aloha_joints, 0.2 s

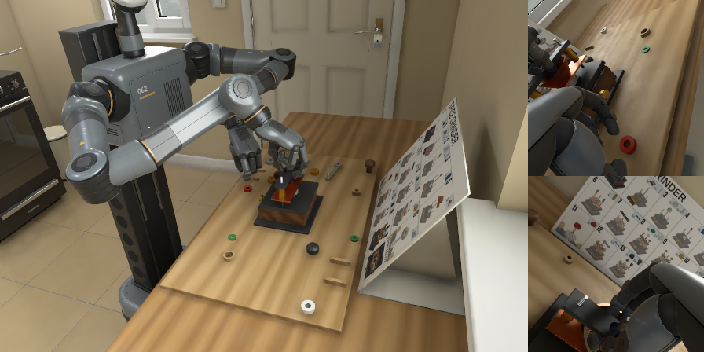R joints 59 51 -47 115 50 -84 55, 602 -77 135, 1 0 -100, 98 21 1, 21, tips 16 27 123, 25 64 124, 6 65 124, -14 43 57. L joints 69 53 -77 138 40 -74 76, 433 -32 50, 0 0 -100, -87 50 0, 16, tips 18 -24 107, 26 -69 109, 6 -44 75, -13 -40 67. Torso joints 584. Base. Camera 1003 -778 610, -48 71 -52, 85 53 -7
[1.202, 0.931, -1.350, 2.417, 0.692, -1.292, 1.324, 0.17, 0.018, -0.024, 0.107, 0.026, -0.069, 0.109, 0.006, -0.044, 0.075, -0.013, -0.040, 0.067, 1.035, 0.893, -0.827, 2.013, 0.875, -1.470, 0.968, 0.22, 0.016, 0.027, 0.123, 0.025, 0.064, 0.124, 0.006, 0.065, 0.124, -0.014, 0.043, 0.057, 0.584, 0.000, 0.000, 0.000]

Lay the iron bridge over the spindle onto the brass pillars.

[1.202, 0.931, -1.350, 2.418, 0.692, -1.293, 1.325, 0.17, 0.018, -0.023, 0.107, 0.026, -0.069, 0.109, 0.006, -0.045, 0.075, -0.013, -0.040, 0.067, 1.039, 0.893, -0.825, 2.012, 0.878, -1.473, 0.967, 0.08, 0.016, 0.029, 0.123, 0.025, 0.064, 0.124, 0.006, 0.064, 0.124, -0.013, 0.042, 0.057, 0.584, 0.000, 0.000, 0.000]
